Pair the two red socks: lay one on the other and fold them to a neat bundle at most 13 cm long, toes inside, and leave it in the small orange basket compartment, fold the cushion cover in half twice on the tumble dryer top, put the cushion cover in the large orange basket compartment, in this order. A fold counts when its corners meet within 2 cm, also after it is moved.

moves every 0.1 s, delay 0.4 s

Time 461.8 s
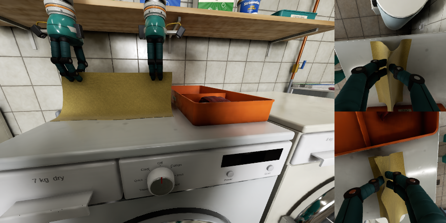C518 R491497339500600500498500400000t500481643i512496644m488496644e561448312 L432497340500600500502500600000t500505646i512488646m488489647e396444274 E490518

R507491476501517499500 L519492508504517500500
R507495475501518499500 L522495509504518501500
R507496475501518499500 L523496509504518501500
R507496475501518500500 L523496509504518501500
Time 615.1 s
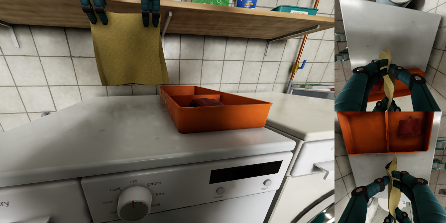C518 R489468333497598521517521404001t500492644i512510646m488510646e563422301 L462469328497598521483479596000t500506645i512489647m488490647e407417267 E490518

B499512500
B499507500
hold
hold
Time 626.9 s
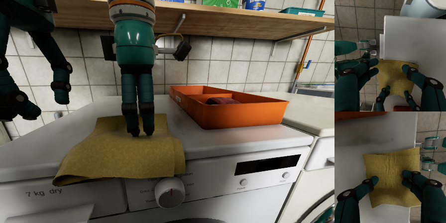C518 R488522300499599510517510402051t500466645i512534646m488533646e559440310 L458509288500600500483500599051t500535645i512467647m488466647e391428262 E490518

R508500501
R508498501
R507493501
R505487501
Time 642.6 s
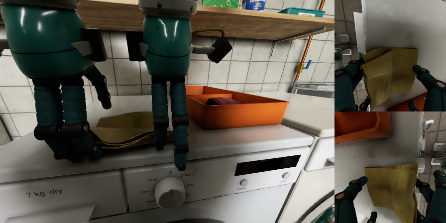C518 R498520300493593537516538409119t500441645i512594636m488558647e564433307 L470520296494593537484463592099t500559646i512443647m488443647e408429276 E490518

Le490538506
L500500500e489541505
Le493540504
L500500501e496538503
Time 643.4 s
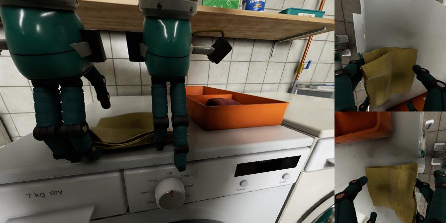C518 R498520300493593537516538409119t500441645i512594636m488558647e564433307 L470520296494593537484463591099t500559646i512443647m488443647e399461281 E490518

R501507495 L501506494
R500507494 L501506493
R501509494 L501509491
R501509496 L502509491
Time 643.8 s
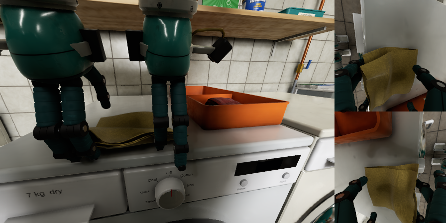C518 R498520300493593537516538409119t500441645i512594636m488558647e563434307 L470521295493593537484463591099t500559646i512443647m488443647e399471281 E490518

R500508497 L501507489
R500507498 L501504488499500500500e503515501
R500505499 L501498489498501500500e508548497
R500504500 L498493491497500500500e508550495
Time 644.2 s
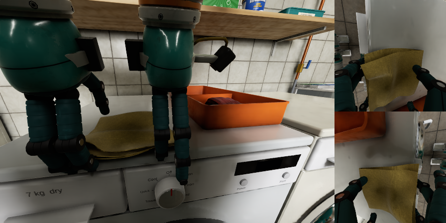C518 R499523297493593537516538409119t500441645i512594636m488558647e561436308 L471524292493593537484462591099t500559646i512443647m488443647e400473282 E490518

L494487494496499500500e501518497
R500501500 L492479498494500499500e490482498
L489478505494500499500e480464495
R500501500 L486484515495500499500e475461490
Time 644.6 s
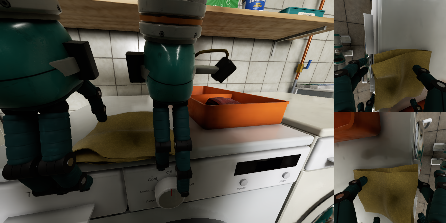C518 R499526296493593537516537409119t500441645i512594636m488558647e560438309 L471524287494594535484465592099t500559646i512443647m488443647e403488281 E490518

L484491523496500499500e475465486
L483493527497500499500e479472485
L485494525498500499500e485482487
L488496521498500500500e491493492
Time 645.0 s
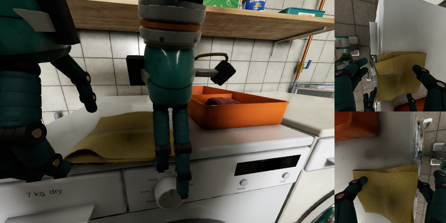C518 R499527297493593537516538409119t500441645i512594636m488558647e560438309 L467516288495596527483472595099t500559646i512443647m488443647e396476278 E490518

R500501500 L491498514499500500500
L496500506
hold
hold
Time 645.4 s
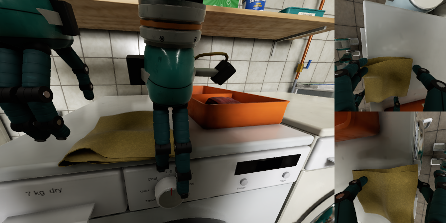C518 R499527297493593537516538409119t500441645i512594636m488558647e560438309 L460513298496597523483477596099t500559646i512443647m488443647e389467273 E490518

hold
hold
L498504499501500500500
L497509498502500500500
L497512498502500501500
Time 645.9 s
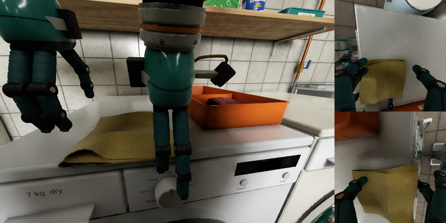C518 R499527297493593537516537409119t500441645i512594636m488558647e560438309 L459513301496597522483477596099t500559646i512443647m488443647e388468272 E490518

L499512499502500501500
L503510499502500500500
L506508500502500500500
L506507500
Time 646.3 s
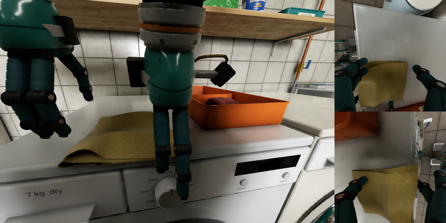C518 R499527297493593537516537409119t500441645i512594636m488558647e560438309 L458516301495597524483475595099t500559646i512443647m488443647e387470271 E490518

L504506500
L503505501
L502504501
hold
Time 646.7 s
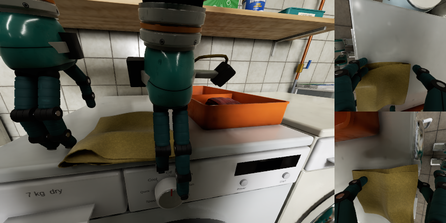C518 R499527297493593537516537409119t500441645i512594636m488558647e560438309 L459520300495596527483473595099t500559646i512443647m488443647e388472272 E490518

L499501500
L497500499
L496500499
L495500499
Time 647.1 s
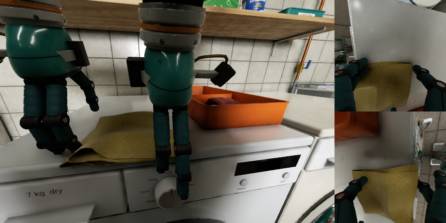C518 R499527297493593537516537409119t500441645i512594636m488558647e560438309 L460522301495596527483473595099t500559646i512443647m488443647e389473273 E490518

L494500499
L494500499
L494500499
L494500499
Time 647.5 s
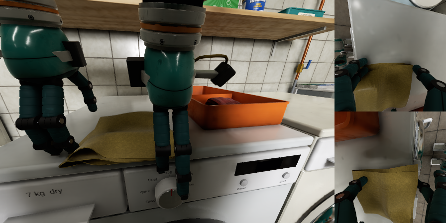C518 R499527297493593537516537409119t500441645i512594636m488558647e560438309 L459522300495596527483473595099t500559646i512443647m488443647e388473272 E490518

L494500499
L495500499
L496500499
L497500499
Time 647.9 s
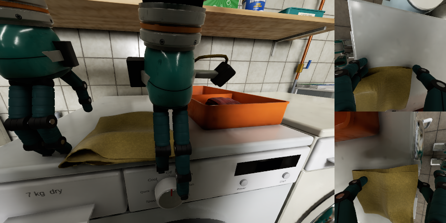C518 R499527297493593537516537409119t500441645i512594636m488558647e560438309 L456522300495596527483473595099t500559646i512443647m488443647e385473269 E490518

L498500500
L499500500
hold
hold
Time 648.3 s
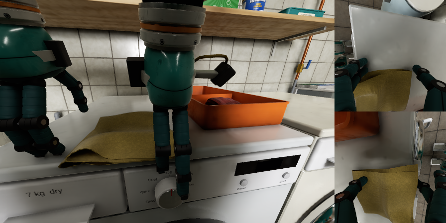C518 R499527297493593537516537409119t500441645i512594636m488558647e560438309 L454522299495596527483473595099t500559646i512443647m488443647e384472268 E490518

R504500500t500498500i500471511m500498500 L499498500
R508500500i500468511 L498496500
R510500501 L498495500
R511500502i500483502 L498495499
R512500502i500494500 L497495499
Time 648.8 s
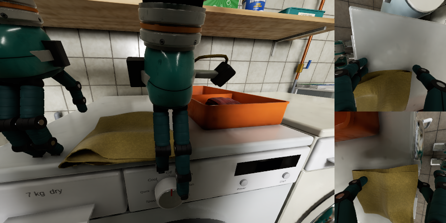C518 R499527297493593537516537409118t500441645i512594636m488558647e560438309 L454522299495596527483473595099t500559646i512443647m488443647e383472267 E490518

R511500502t500495500i500495500 L496494500
R509500502t500501501i500497501m500496501 L496494500499500500500
R508499502t500511502i500491502m500489501e507497497 L496495499
R506497503t500505500i500498500m500499500e506493496 L495494499499500500500
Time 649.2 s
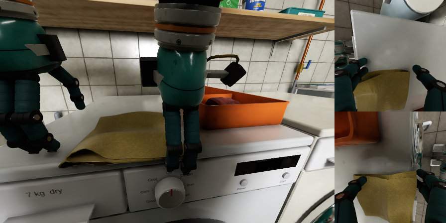C518 R503527297493593537516537409103t500439645i512561647m488557647e566438309 L453520299495596527483473595099t500559646i512443647m488443647e382471266 E490518

R503494503t500509500i500493500m500495500e507494497 L495493499498500500500
R501491503t500502500i500497500m500497500 L495494500
R500490503t500498499i500502499m500503499 L495494500499500499500
R500491505i500504499m500504499 L496494500499500499500
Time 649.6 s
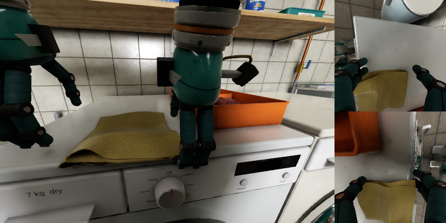C518 R507527298493593537516537409094t500442647i512555648m488552647e570437308 L451517299495596526483474595099t500559646i512443647m488443647e381469265 E490518

R499492506t500497499m500504500 L496495500498500500500
R499493506m500502500 L497496500
R499494505m500500501 L497496500
R499495504i500499500m500499500 L497496499
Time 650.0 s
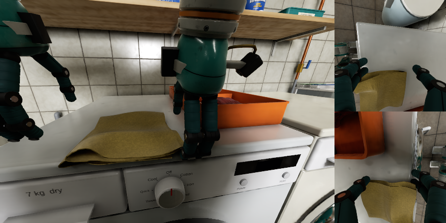C518 R508523299493593537516537409094t500444646i512556647m488555646e572434306 L449514299496597524483476596099t500559646i512443647m488443647e379467263 E490518

R499496504 L498497499
Rm500499500 L499498500
R500500501
hold
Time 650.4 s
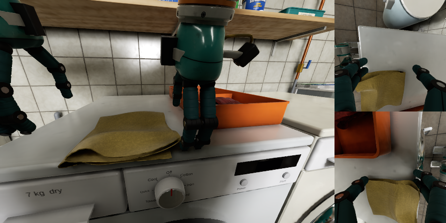C518 R508520301493593537516538409098t500443646i512557646m488558647e574433305 L447512299496597522483477596099t500559646i512443647m488443647e379466262 E490518

hold
R500501499 L508500502
R501502497 L517500504501500500500
R501503495 L524499507503500500500e518500521
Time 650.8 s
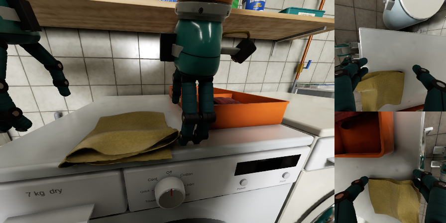C518 R507519302493593537516538409097t500442646i512557646m488557647e574432305 L447512298496597522483477596099t500559646i512443647m488443647e379465262 E490518

R501503494 L528498508503500500500
R501504493 L530499507503500501500
R501504493 L530502507503500501500
R501504493 L530503507503500500500e526498521
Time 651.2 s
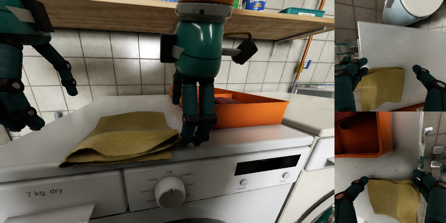C518 R508520301493593537516538409097t500442646i512557646m488557647e574433305 L453512300496597524483475595099t500559646i512443647m488443647e383466268 E490518

R500505491e491495499 L529504506502500500500e525490518
R497507489500499500500e473466487 L525505505e523493514
R499506492e457439469 L520507504501500500500e519501511
R502506497e458445466 L514510503
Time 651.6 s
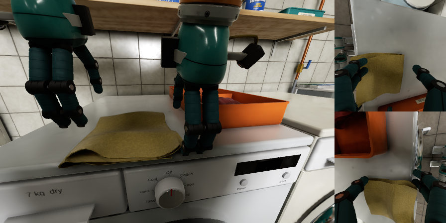C518 R508522298493593537516538409097t500442646i512557646m488557647e572434306 L467512303495596528483471594099t500559646i512443647m488443647e395466278 E490518

R503509499500501500500e466469476 L509513502
R502509500e475486487 L507512501
R501507499e483494493 L505510501
R500504499e491498497 L502507500
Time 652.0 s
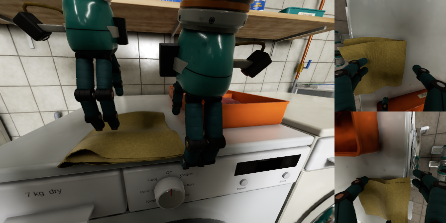C518 R508525295493593537517538409097t500442646i512557646m488557647e557415296 L476515305494595530483469594099t500559646i512443647m488443647e404465284 E490518

Re498500499 L500505500
L500504500
L500504500
R500500500 L500504500
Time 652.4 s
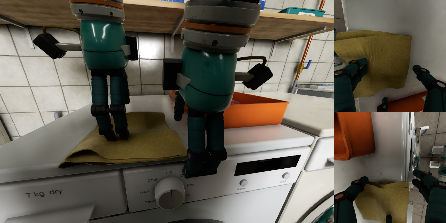C518 R509528295494593537516538409097t500442646i512557646m488557647e549411292 L478520306494595530483470594099t500559646i512443647m488443647e406468285 E490518

L500504500
L500503499i500499500
L500503498m500499500
L500503497
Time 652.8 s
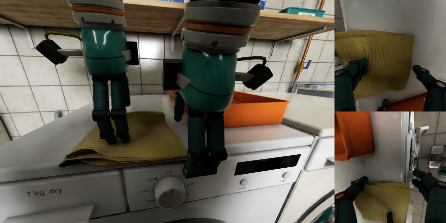C518 R509528295494593537516538409097t500442646i512557646m488557647e549411292 L478521306494595530484469594099t500559646i512443647m488443647e406469285 E490518

L500503496m500498500
L501503495i500497500m500497500
L501503495i500496500m500496500
L500503495
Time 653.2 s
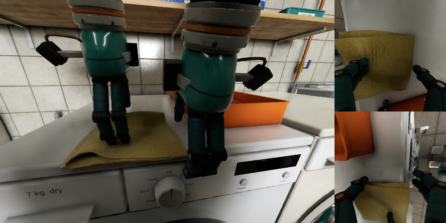C518 R509528295494593537516538409097t500442646i512557646m488557647e549411292 L478521305495595530483470594098t500559646i512444647m488444647e406469285 E490518

L500503496i500495500m500495500
L500503497i500495499m500495499
Li500495499m500495499
L500500499i500494499m500495499
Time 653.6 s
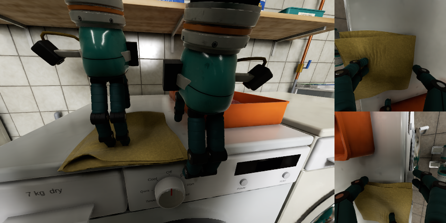C518 R509528295494593537516538409097t500442646i512557646m488557647e549411293 L478521303495595530483470594098t500559646i512444647m488444647e406470285 E490518

L499496499
L499491499
L499487500i500499500m500500499
L494485500i500503500m500502500
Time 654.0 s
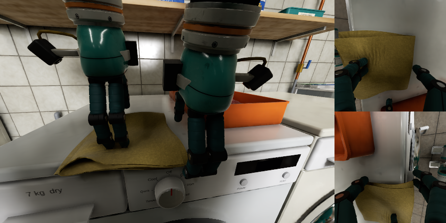C518 R509528295494593537516537409097t500442646i512557646m488557647e549411293 L478521303495595529483470594100t500559646i512442646m488442647e406469285 E490518

L488485500499500500500m500503501
L482485500497500499500m500502501
L476486500496500499500
L469491498497500500500
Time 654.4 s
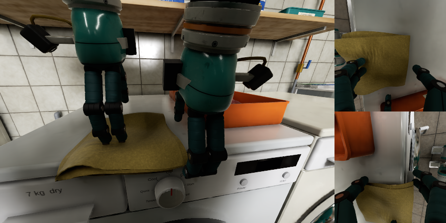C518 R509528295494593537516538409097t500442646i512557646m488557647e549411292 L477516303494595530483470594102t500559646i512439646m488440646e405466284 E490518

L464496495498500500500
L462499494498500500500e465495470
L462501494498500500500e466493467
L467501494498500500500e472496470
